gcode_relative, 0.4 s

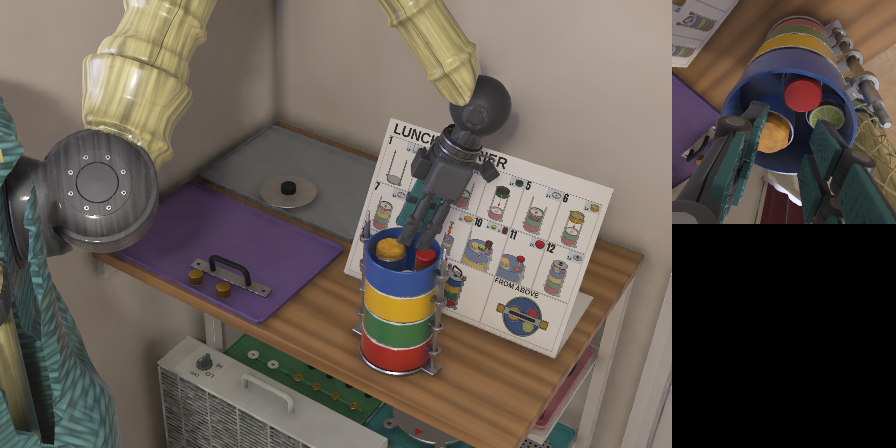R 250 -678 1117, 9 32 -94, -97 24 -1, 36. Base. Camera -883 -268 1985, 79 -20 -59, -23 -97 2

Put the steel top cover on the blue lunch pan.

G91 G1 X87.8 Y15.3 Z3.6 A-2.9 B0.8 C9.9 S38.6
M100 (base) 0.2 0.0 0.0
